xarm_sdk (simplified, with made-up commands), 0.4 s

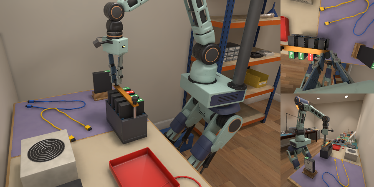R 501 19 209, 0 -1 -100, 52 -85 1, 23. Base. Camera 695 875 569, -30 -84 -44, -94 33 1
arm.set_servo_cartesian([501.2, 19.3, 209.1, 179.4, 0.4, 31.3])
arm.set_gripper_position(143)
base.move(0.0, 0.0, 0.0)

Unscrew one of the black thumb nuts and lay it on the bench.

arm.set_servo_cartesian([501.2, 19.3, 209.1, 180.0, 0.5, 61.7])
arm.set_gripper_position(1)
base.move(-0.2, -0.2, 0.0)
